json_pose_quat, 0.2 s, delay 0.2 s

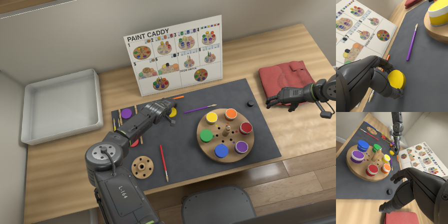R 430 -271 152, 0 1 -100, 50 87 0, 66, tips 12 0 105, 20 79 105, 5 79 105, -8 34 55, -18 33 50. L 581 134 22, 0 0 -100, -77 64 0, 48, tips 13 -6 105, 20 -66 105, 5 -67 105, -8 -34 55, -18 -33 50. Base. Camera 195 154 894, 40 0 -91, -22 -97 -9
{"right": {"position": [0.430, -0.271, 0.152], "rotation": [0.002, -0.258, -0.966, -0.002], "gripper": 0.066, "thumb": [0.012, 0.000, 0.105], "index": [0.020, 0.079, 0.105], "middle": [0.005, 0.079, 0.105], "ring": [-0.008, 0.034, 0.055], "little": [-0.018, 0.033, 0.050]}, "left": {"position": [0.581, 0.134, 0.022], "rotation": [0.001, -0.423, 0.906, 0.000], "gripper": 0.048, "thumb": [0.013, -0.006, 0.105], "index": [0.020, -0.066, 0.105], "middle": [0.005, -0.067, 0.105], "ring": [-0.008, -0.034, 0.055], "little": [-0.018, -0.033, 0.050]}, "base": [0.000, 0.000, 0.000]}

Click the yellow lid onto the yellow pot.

{"right": {"middle": [0.005, 0.078, 0.105]}, "left": {"position": [0.578, 0.128, 0.041], "rotation": [0.002, -0.423, 0.906, 0.004], "gripper": 0.031, "thumb": [0.017, -0.055, 0.088], "index": [0.018, -0.041, 0.098], "middle": [0.005, -0.041, 0.096], "ring": [-0.008, -0.034, 0.051], "little": [-0.017, -0.034, 0.047]}}
